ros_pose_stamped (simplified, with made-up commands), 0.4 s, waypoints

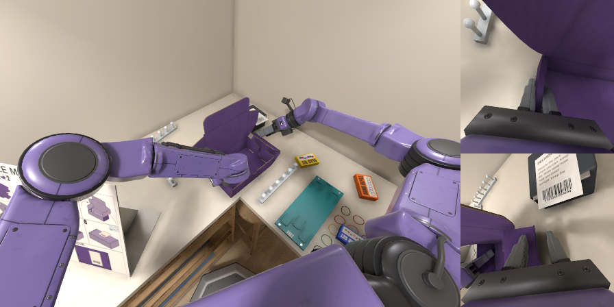R 597 -341 78, 40 58 -72, 34 -82 -47, 39. L 479 -75 27, 49 22 -85, 39 -92 -1, 13. Base. Head -18 50. Camera 121 -24 592, 61 -20 -77, -31 -95 0
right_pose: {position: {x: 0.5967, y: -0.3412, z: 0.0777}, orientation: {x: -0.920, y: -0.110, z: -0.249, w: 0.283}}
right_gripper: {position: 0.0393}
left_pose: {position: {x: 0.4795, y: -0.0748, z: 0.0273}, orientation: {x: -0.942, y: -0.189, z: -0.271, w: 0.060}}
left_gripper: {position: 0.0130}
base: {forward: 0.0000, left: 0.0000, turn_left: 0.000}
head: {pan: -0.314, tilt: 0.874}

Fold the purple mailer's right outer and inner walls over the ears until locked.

right_pose: {position: {x: 0.5790, y: -0.2965, z: 0.0836}, orientation: {x: -0.929, y: -0.134, z: -0.265, w: 0.222}}
right_gripper: {position: 0.0395}
left_pose: {position: {x: 0.4831, y: -0.0730, z: 0.0198}, orientation: {x: -0.934, y: -0.186, z: -0.297, w: 0.071}}
left_gripper: {position: 0.0070}
head: {pan: -0.315, tilt: 0.875}
